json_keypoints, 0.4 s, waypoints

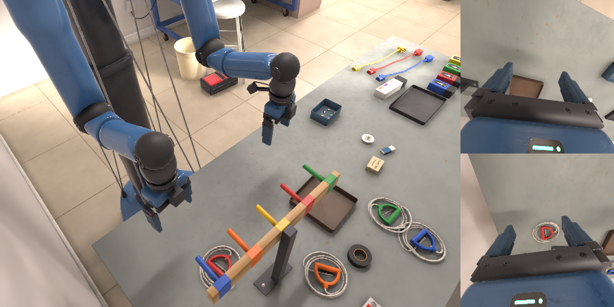R 439 -259 982, 0 0 -100, 0 100 0, 94. L 491 141 982, 0 0 -100, 0 100 0, 94. Base. Camera 805 -481 1644, -42 52 -75, 79 62 -1
{"right": {"points": [438.4, -258.6, 1101.8, 438.6, -315.6, 981.8, 438.6, -201.6, 981.8]}, "left": {"points": [491.0, 140.6, 1102.2, 491.1, 197.6, 982.2, 491.1, 83.6, 982.2]}, "base": [0.0, 0.0, 0.000]}

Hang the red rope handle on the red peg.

{"right": {"points": [439.2, -257.7, 1101.7, 439.2, -314.8, 981.7, 439.2, -200.8, 981.7]}, "left": {"points": [491.7, 141.4, 1101.7, 491.7, 198.4, 981.7, 491.7, 84.4, 981.7]}, "base": [14.1, -46.2, 0.164]}
